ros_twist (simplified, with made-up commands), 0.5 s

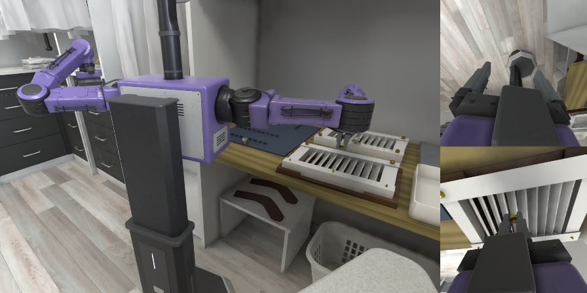R 437 -543 110, 0 0 -100, -18 -98 0, 15. L 147 535 290, 0 0 -100, 77 -64 0, 94. Base. Camera -625 -489 528, 82 40 -40, 43 -90 -2

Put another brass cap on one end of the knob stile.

right_twist: {linear: {x: -0.183, y: -0.154, z: -0.001}, angular: {x: 0.00, y: 0.00, z: -0.03}}
right_gripper: {position: 0.000}
left_twist: {linear: {x: 0.000, y: 0.000, z: 0.000}, angular: {x: 0.00, y: 0.00, z: 0.00}}
left_gripper: {position: 0.094}
cmd_vel: {linear: {x: 0.000, y: 0.000}, angular: {z: 0.000}}
